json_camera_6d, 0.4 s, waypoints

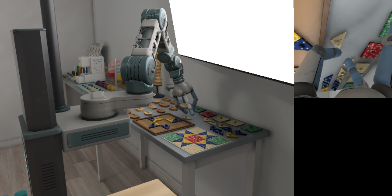R 226 62 1410, 35 91 22, 93 -35 -8, 17, tips 0 -18 158, 124 0 138, 0 18 158, -124 0 138. Base. Camera 465, -3 -97 -24
{"arm": {"position": [0.226, 0.062, 1.410], "rotation": [-0.006, -0.230, 0.973, 0.935, -0.347, -0.076], "gripper": 0.017, "thumb": [0.000, -0.018, 0.158], "index": [0.124, 0.000, 0.138], "middle": [0.000, 0.018, 0.158], "ring": [-0.124, 0.000, 0.138]}, "base": [0.000, 0.000, 0.000]}

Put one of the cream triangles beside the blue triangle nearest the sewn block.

{"arm": {"position": [0.217, 0.058, 1.417], "rotation": [-0.412, -0.205, 0.888, 0.911, -0.125, 0.394], "gripper": 0.017, "thumb": [0.000, -0.018, 0.158], "index": [0.124, 0.000, 0.138], "middle": [0.000, 0.018, 0.158], "ring": [-0.124, 0.000, 0.138]}, "base": [0.000, 0.000, 0.000]}
